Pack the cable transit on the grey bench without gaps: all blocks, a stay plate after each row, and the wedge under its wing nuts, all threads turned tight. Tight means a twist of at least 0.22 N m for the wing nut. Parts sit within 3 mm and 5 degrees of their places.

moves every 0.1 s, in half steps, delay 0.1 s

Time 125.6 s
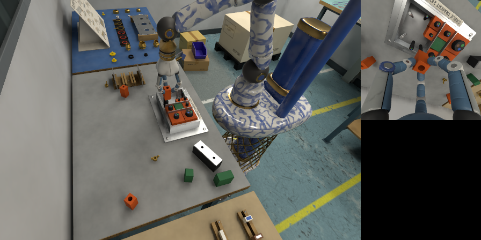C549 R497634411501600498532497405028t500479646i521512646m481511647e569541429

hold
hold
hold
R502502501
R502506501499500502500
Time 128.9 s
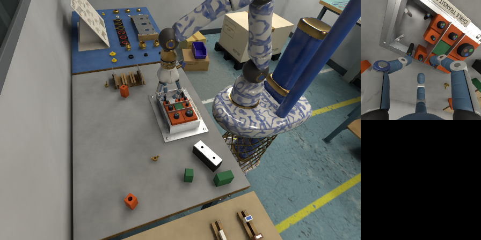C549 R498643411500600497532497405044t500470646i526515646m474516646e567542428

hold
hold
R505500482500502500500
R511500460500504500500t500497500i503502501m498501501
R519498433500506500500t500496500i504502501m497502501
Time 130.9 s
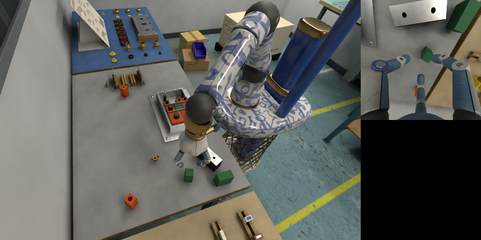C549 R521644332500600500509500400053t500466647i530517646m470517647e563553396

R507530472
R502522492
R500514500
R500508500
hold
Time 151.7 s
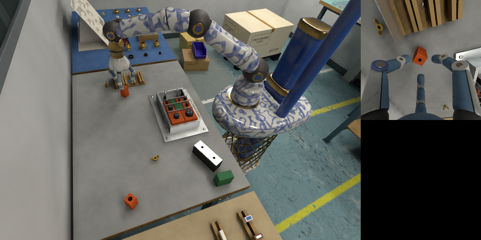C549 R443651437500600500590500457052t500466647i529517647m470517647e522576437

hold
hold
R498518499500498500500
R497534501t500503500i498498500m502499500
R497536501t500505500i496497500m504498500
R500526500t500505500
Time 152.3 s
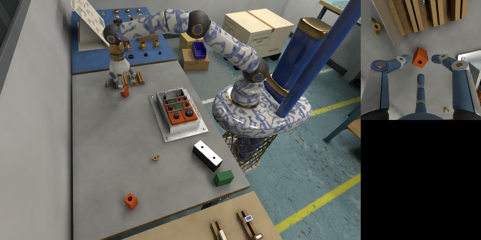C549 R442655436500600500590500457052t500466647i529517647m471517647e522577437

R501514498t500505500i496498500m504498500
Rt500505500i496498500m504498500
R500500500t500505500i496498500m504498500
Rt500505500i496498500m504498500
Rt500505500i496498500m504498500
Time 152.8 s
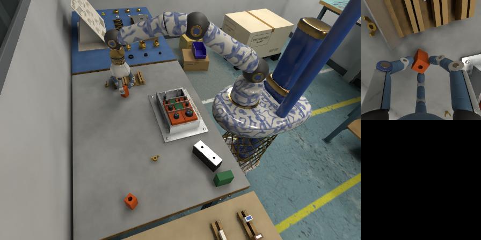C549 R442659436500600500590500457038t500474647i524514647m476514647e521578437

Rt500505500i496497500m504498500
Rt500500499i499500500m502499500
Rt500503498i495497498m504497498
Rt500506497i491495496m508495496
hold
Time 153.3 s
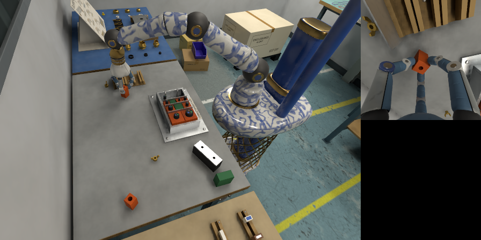C549 R442659436500600500590500457032t500478646i522512647m479512647e521578437

R500496500m508497497
R500482500
R500462500
R500436500500502500500i491496496
R504416500500506500500
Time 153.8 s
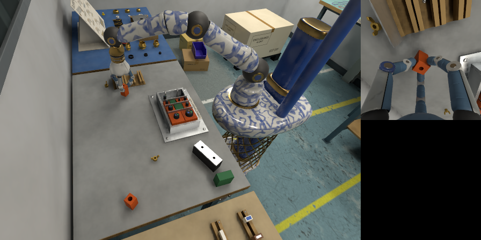C549 R442655436500600500590500457028t500480646i520511646m480511646e522577437

R524408497500516500500
R547412494500524500500i493497497m508497497
R575436489500528500500i493498498
R596464487501530498500e585412483
R606484486499530497500e592420482
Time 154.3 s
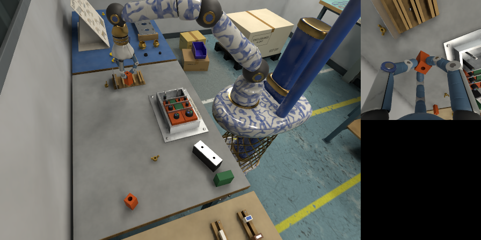C549 R452634435499600500583501444025t500484644i520509645m480510646e533563436

R609494485498530499500m507498497
R609498485499530497500
R609498485499530497500
R609498485499528497500
R609498485499528497500
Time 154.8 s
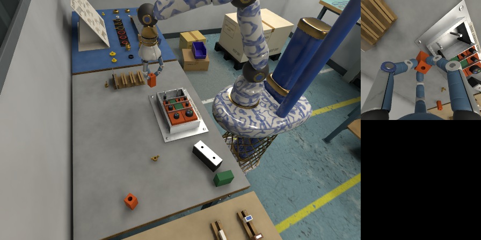C549 R480632431499600499564500423024t500484644i520509646m480509645e558545433

R609500485501530498500
R606502486501530498500
R596502487499526497500
R579506489499520497500
R550512493499514497500
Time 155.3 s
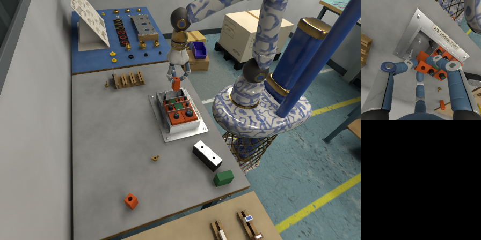C549 R506632428499600500544501410024t500484644i520509646m480509645e583538434

R521516496
R504514497
R500508500i494499498m506499498
Rt500498501i497501499m503501499
Rt500497501
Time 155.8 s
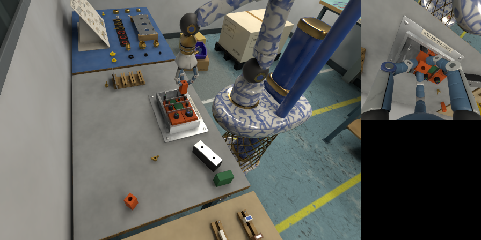C549 R515636426500600500536500407024t500484644i520509646m480509645e587537434

R500500500
Rm503500499
Rt500501500i495500499m504499499
R500500500t500501500
R499500502501502498500i495499498m505499498
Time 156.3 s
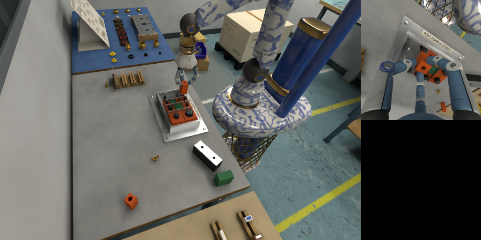C549 R515636426500600500536500407027t500481645i521510646m479510646e587537434

R499498506504504497500t500501500i494498498m506498498
R500496509506504497500t500502499i493498497m507498497
Ri492498497m508497497
Rt500502499
R499500502
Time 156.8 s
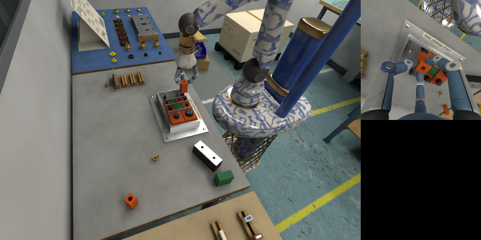C549 R515635428502600503534502406025t500483645i520509646m479510645e586537434

hold
hold
hold
R500502500500498500500
R499506502498494499500
R501510503
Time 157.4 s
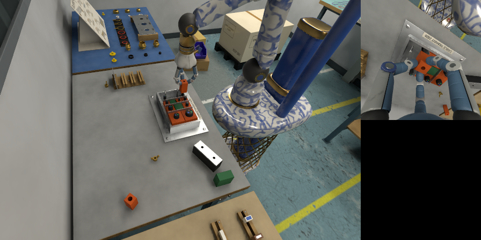C549 R515636428502600503534502406024t500484644i520509646m479509645e586537434

R501510503
R500512500
R500514500
R500518500t500499500i494499498m506499498
R502518501t500497501i497500499m504501499
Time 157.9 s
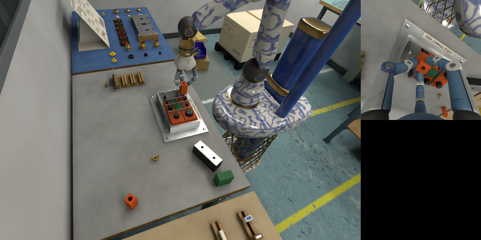C549 R515639428502600502536501407024t500484644i520509646m479509645e584537434

R500518500i497501499m503501500
R500520500
R501524498i496500499m504500499
R501526498t500501500i495499499m505499499
R503526499i495498498m506499498
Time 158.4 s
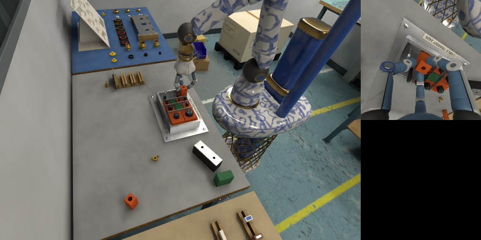C549 R515645428502600502536501407027t500481645i520510646m479510646e581538433

R502526501t500502500i494498498m507498498
R500518500t500502499i493498497m508498497
R500512500t500502499i493498497
R500506500m508498497
R502504501
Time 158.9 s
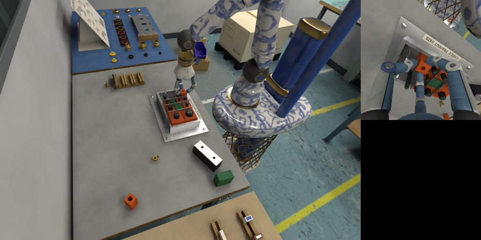C549 R515650428502600502536501407025t500484644i520509646m479510646e578538433

Rt500498501i496500499m505500499
Rt500497501i498501499m503501499
Rm504501499
Rt500499500i496500499m505500499
R500500500t500501500i495499499m506499499
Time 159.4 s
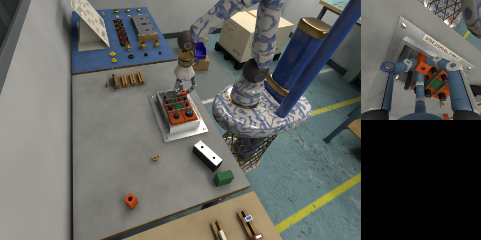C549 R515651428502600502536501407027t500481645i520510645m478510646e577538433

hold
Rt500499500i497499499m505500499
R500498500t500494501i501502500m501502500
Rt500489501i505505500m497504500
Rt500489501i506505500m495505500
R500498500i506505501m495505500
R500496500i503502501
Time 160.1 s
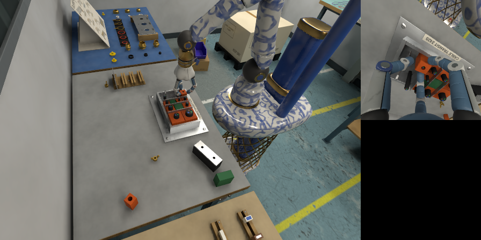C549 R515651428502600502536501407038t500473646i523513646m476513646e577538433

R500488500m499501500
R500478500
R500470500
R500466500
R500472500
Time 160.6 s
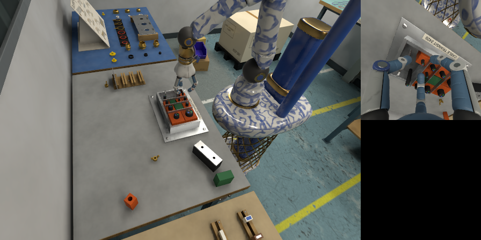C549 R515647428502600502536501407045t500470646i526515647m473516646e580538433

hold
hold
hold
B500502500
B500509500
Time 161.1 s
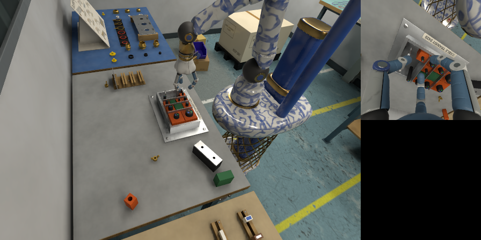C549 R515643428502600502536501407045t500470646i526515647m473515646e582538434

B501517500
B501526499
B501534499
B502540499
B502545499
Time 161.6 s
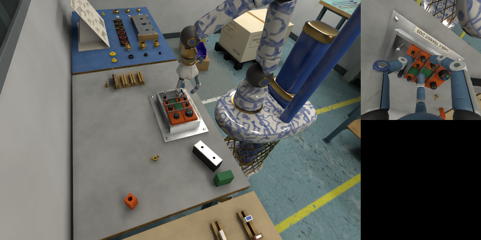C549 R518643418502600502536501407045t500470646i526515647m473515646e585538423

B502549499
B502551499
B502552499
B502551499
B502549499
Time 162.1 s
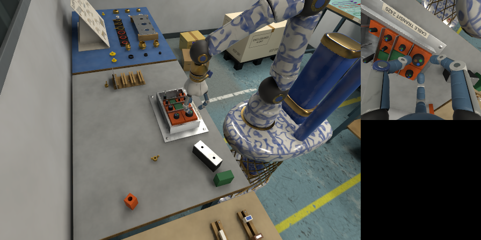C549 R526643393502600502536501407045t500470646i526515647m473515646e593538399

B502545499
B501540500
B501534500
B501526499
B501518499
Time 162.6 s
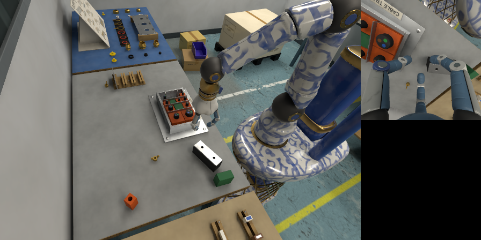C549 R533643371502600502536501407045t500470646i526515647m473515646e600538377

B501509500
hold
hold
hold
hold
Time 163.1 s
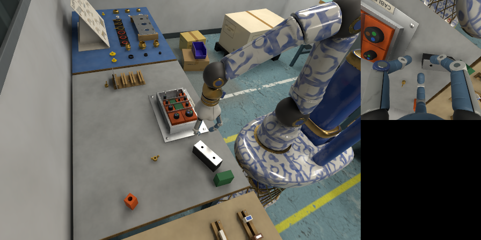C549 R534643367502600502536501407045t500470646i526515647m473515646e601538372

R485500485500496500500
R472498469500492500500t500497500i503502500m497501500
R452500449500486500500t500496500m497502500
R440500438499482502500
R431500426497480501500i502501500
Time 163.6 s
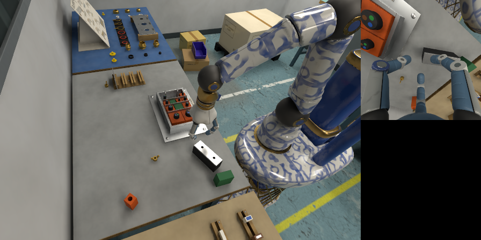C549 R528643361502600502541501409049t500467646i528516647m472516646e595539370

R428500422497480501500
R427502421499480502500
R426502423499480502500
R428500422497478501500
R428500422497478501500
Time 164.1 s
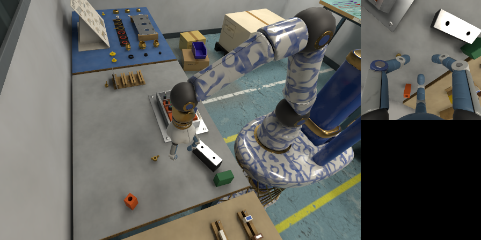C549 R509643341502600502557501418053t500466646i530517647m470517646e577545363

R427502421498478504500
R426502423498480504500
R427500421498480504500
R427502424499478502500
R427506421499478502500
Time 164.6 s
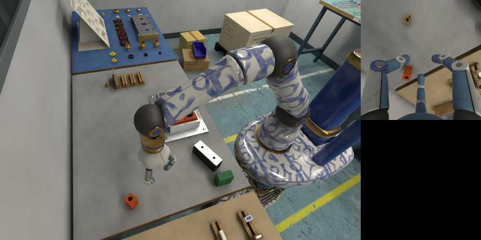C549 R490643320501600501572500431053t500466646i530517647m470517646e559559353

R429512425496480503500
R444524440498482504500
R458534459499484502500
R478532477
R490526493
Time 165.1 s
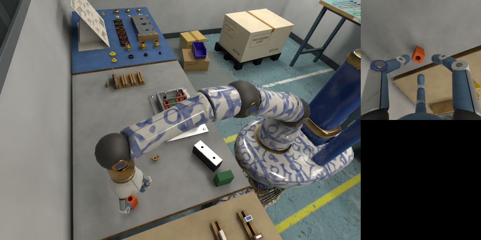C549 R475646304501600501582500443053t500466646i530517647m470517646e544583342

R500514500
R499508502499500502500
hold
hold
hold
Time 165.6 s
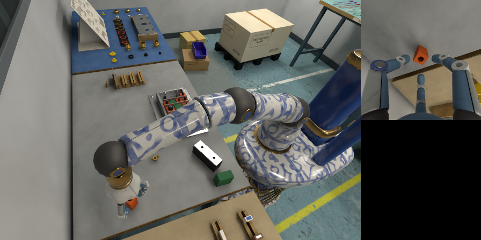C549 R473651302500600500584500445053t500466646i530517647m470517646e543585341

R500516504500498500500
R501532507t500502500i497498500m502499500
R500534504t500504500i495497500m504497500
R501526503t500504500
R502514501t500504500i495497499m504498500
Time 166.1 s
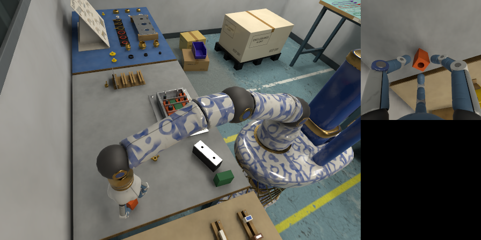C549 R473656303500600500584500446049t500467646i528516647m472517646e543585342

Rt500504500i495497499m504498500
Rt500504500i495497500m504498500
Rt500504500m504498500
Rt500504500i496498500m504498500
Rt500504500i499500500m504498500
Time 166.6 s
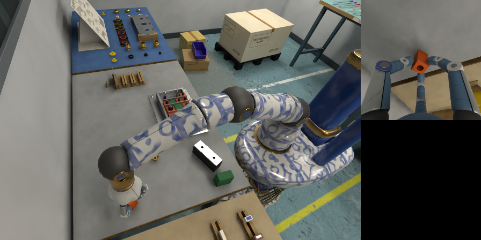C549 R473658303500600500584500446035t500474646i521512647m478513647e543585342

Rt500504501m499500500
Rt500504501m499500500
Rt500501499i495497498m504498498
Rt500504497i491494496m509495496
R500496500t500504497i489494496m511494496
R500482500i491496496m509496497
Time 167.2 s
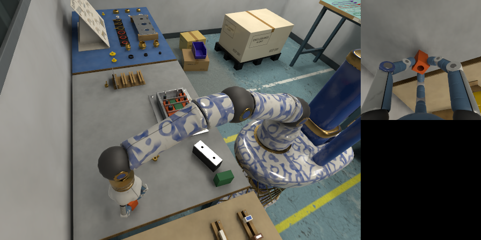C549 R473658303500600500584500446030t500478646i520511646m479512646e543585342

R500464500
R500438500
R500418504500502500500i492497497
R504410522500508500500
R508414543500514500500
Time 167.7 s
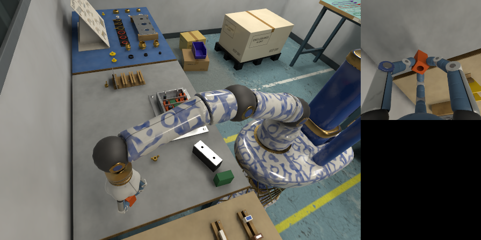C549 R473649303500600500584500446029t500478646i519510646m479511646e544583342

R514436571500516500500
R518460592500516500500
R521482605500516500500
R521494607501516498500
R521498607501516498500
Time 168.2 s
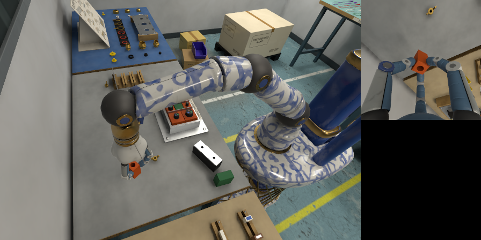C549 R476632319499600500577500436029t500478646i519510646m479511646e551566354

R520498606500516500500
R520498606500516500500e532464538
R521498605501516498500
R521498605501516498500
R521500607500516500500
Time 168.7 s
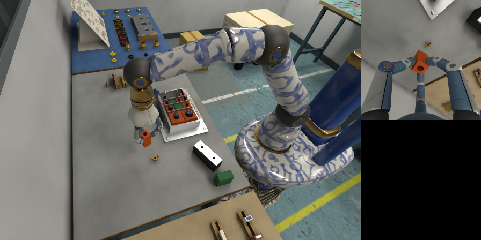C549 R482632351499600499565500424029t500478646i519510646m479511646e560555366

R521500605500516500500
R521498605502516501500
R520498606503516499500
R520498606501516498500
R520500606500516500500
